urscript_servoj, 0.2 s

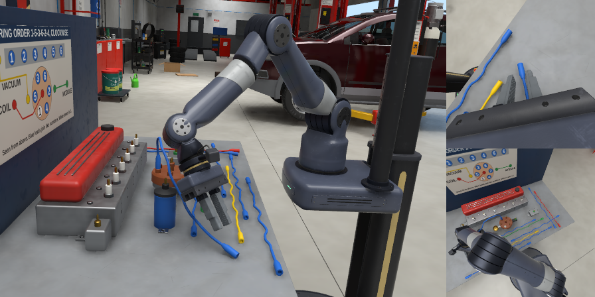R joints -36 57 69 37 69 57, 397 404 892, -46 36 -81, 63 78 -1, 23. Torso joints 518. Base. Camera 456 1227 1293, -6 -96 -27, -100 5 6
servoj([-0.6330, 0.9956, 1.2062, 0.6489, 1.2064, 0.9974])
rq_move(201)
set_torso([0.518])
set_base([0.000, 0.000, 0.0000])

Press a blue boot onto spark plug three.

servoj([-0.6319, 0.9954, 1.2059, 0.6483, 1.2068, 0.9965])
set_base([0.000, 0.000, -0.0001])
